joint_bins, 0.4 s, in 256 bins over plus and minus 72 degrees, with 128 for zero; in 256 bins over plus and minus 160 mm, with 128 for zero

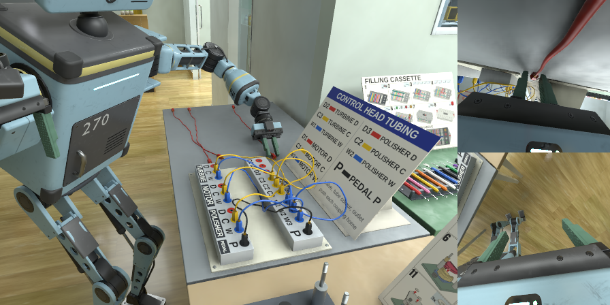R joints 163 85 -99 130 -61 114 -128, 299 -381 311, 0 0 -100, 0 -100 0, 110. L joints 102 76 -108 96 156 -27 88, 510 354 15, 46 -68 -57, 82 57 0, 23. Torso joints 405. Base. Camera 707 -600 525, -32 82 -47, 93 37 1

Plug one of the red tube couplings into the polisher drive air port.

128 128 128 128 128 128 128 255 127 129 130 129 126 128 130 1 128 128 128 128
